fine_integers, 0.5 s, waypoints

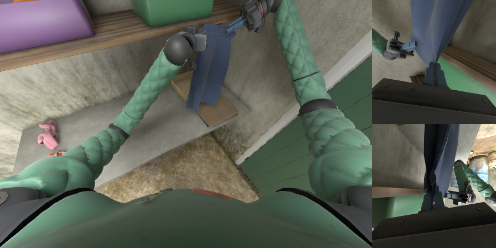R 833 -203 1341, -10 87 -48, -92 -26 -29, 4. L 755 -73 1354, 88 -47 -6, 47 88 -6, 4. Base. Head 0 55. Camera 138 -3 1571, 57 0 -82, 0 -100 0
83341,-20298,134122,-18389,11646,8067,439,75481,-7325,135439,3527,16072,-4190,419,0,0,0,-1,9596

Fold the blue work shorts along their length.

83633,-20589,134302,-18317,11703,7962,178,75459,-7084,135541,3497,16073,-4145,0,-2,-3,-1,28,9592
